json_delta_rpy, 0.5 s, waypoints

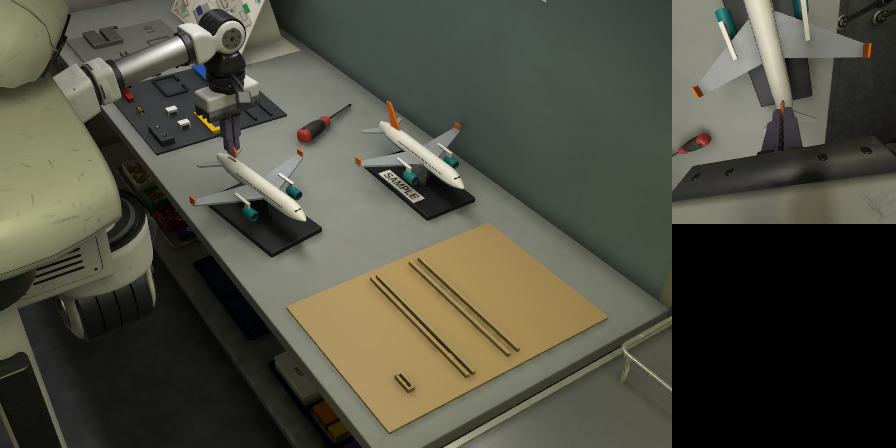R 604 422 125, -1 -1 -100, -99 -16 1, 3. Base. Camera 110 -750 907, 42 67 -61, 85 -52 0

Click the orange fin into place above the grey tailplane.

{"arm": {"position": {"x": 1.3, "y": 1.9, "z": -5.8}, "rotation": {"roll": 0.0, "pitch": 0.0, "yaw": 0.5}, "grip": 0.00}, "base": {"forward": 0.0, "left": 0.1, "turn_left": 0.0}}
